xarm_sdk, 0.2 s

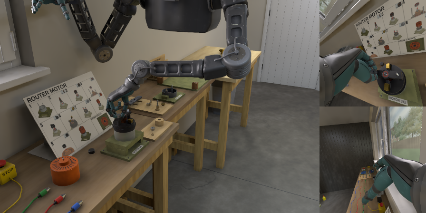R 475 -318 1426, 56 55 -62, 83 -40 39, 96, tips 15 -12 123, 21 106 124, 4 106 125, -13 107 122. L 417 -85 1023, 0 0 -100, -54 84 0, 13, tips 15 -33 124, 24 -60 125, 6 -61 125, -10 -41 58. Base. Camera 1327 596 1548, -81 -43 -40, -47 88 -1
right.set_servo_cartesian([475.3, -317.7, 1425.6, 147.4, -42.9, 87.8])
right.set_gripper_position(850)
right.move_thumb(15.0, -12.0, 123.1)
right.move_index(21.1, 105.7, 124.2)
right.move_middle(4.0, 106.3, 125.3)
right.move_ring(-12.5, 106.7, 121.6)
left.set_servo_cartesian([416.7, -85.2, 1023.1, 179.8, 0.2, -147.0])
left.set_gripper_position(113)
left.move_thumb(15.4, -32.9, 124.4)
left.move_index(24.5, -60.4, 125.5)
left.move_middle(6.2, -61.1, 125.0)
left.move_ring(-9.8, -40.7, 58.4)
base.move(0.0, 0.0, 0.0)

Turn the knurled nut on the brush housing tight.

right.set_servo_cartesian([475.0, -317.9, 1425.4, 147.5, -42.9, 87.7])
right.move_thumb(14.9, -12.0, 123.1)
left.set_servo_cartesian([414.8, -86.2, 1022.1, 179.9, -0.3, -167.0])
left.set_gripper_position(0)
left.move_thumb(17.0, -49.2, 118.4)
left.move_index(22.5, -51.2, 122.5)
left.move_middle(6.0, -53.1, 121.6)
left.move_ring(-9.7, -41.4, 57.1)
base.move(-0.1, 0.0, 0.0)
